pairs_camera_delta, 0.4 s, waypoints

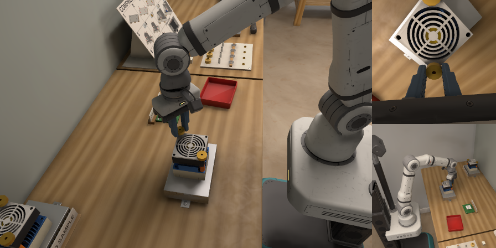R -16 13 699, 6 70 71, -80 46 -38, 23. Camera 650, -6 -70 -71

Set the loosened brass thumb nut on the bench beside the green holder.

position x=-1 y=-2 z=-2 rotation rx=-2.7 ry=-33.2 rz=-33.7 grip=-8
